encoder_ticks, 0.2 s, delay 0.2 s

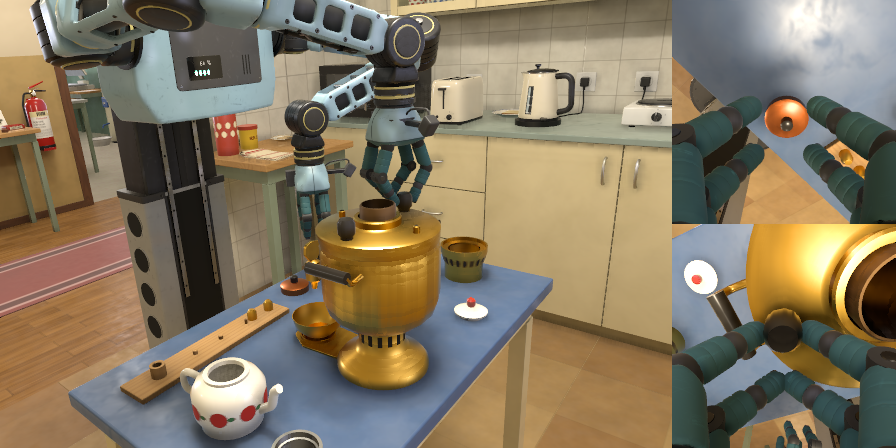R joints 100 6 -111 78 -75 73 -2, 482 21 256, 0 0 -100, -35 -94 0, 19, tips 18 -18 131, 19 17 131, -19 6 127, -19 -6 127. L joints 83 33 -125 136 -124 69 72, 231 98 131, 0 0 -100, 77 -64 0, 28, tips 19 22 131, 19 -22 131, -19 -22 131, -19 22 131. Torso joints 732. Base. Camera 910 -620 476, -62 72 -33, 77 64 -6
3189,2120,784,2934,1194,2877,2022,19,18,-18,131,19,17,131,-19,6,127,-19,-6,127,2995,2420,628,3598,640,2835,2869,28,19,22,131,19,-22,131,-19,-22,131,-19,22,131,732,0,0,2048

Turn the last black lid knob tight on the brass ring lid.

3203,2071,750,2866,1242,2863,2603,4,18,-6,126,19,-3,123,-19,-1,124,-19,1,124,2994,2420,628,3598,640,2835,2869,27,19,22,131,19,-22,131,-19,-22,131,-19,22,131,732,0,0,2048
